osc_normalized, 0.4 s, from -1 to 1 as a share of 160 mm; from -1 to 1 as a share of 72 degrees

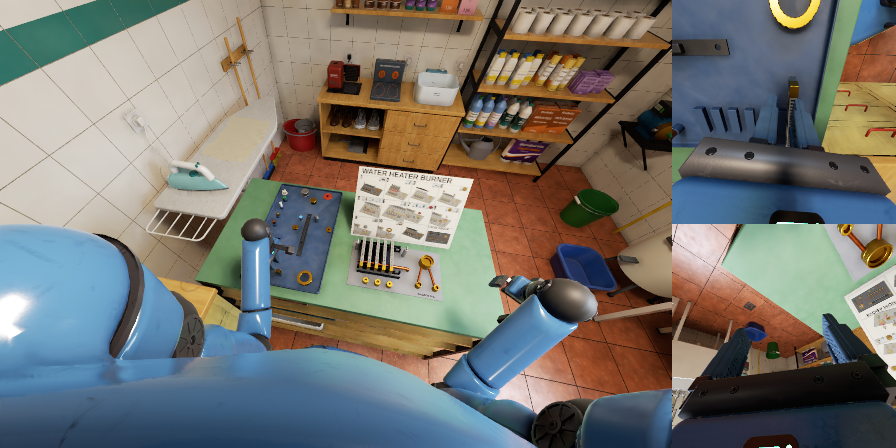R 389 -410 1106, 37 -22 -90, 53 85 1, 94. L 390 320 948, 0 -1 -100, -99 12 0, 20. Base. Camera 100 16 1718, 55 13 -82, 23 -97 0

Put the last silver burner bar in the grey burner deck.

[0.000, 0.000, 0.000, 0.000, 0.000, 0.000, -1.00, -0.081, 0.236, -0.009, 0.000, -0.003, 0.105, 0.58, 0.000, 0.000, 0.000]
